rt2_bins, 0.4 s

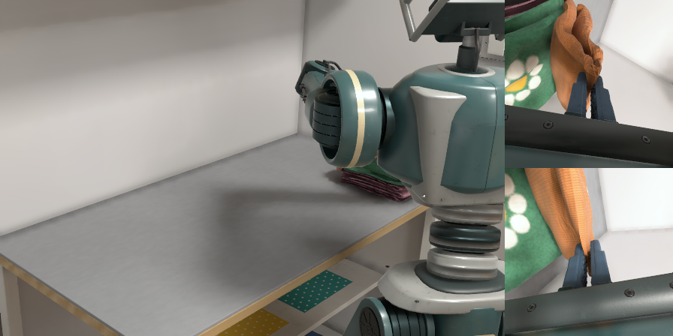R 626 -148 955, 63 62 -47, 36 30 88, 7. L 550 -53 954, 87 21 -45, 38 30 88, 7. Base. Camera -1133 614 1545, 91 -17 -37, -17 -98 4

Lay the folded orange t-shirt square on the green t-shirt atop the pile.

0 110 114 109 124 135 128 245 110 115 109 122 135 128 245 128 128 128
